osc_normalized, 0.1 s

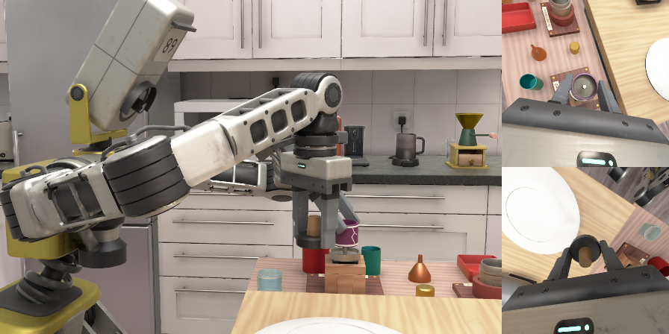R 466 -142 164, 0 0 -100, -74 67 0, 53. L 491 67 135, 60 -21 -77, -33 -94 0, 46. Base. Camera 600 -1003 397, -26 96 -15, 97 26 -1

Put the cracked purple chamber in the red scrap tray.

[0.000, 0.000, 0.000, 0.000, 0.000, 0.000, 0.22, 0.038, 0.027, 0.079, 0.000, 0.000, 0.025, 0.25, 0.000, 0.000, 0.000]
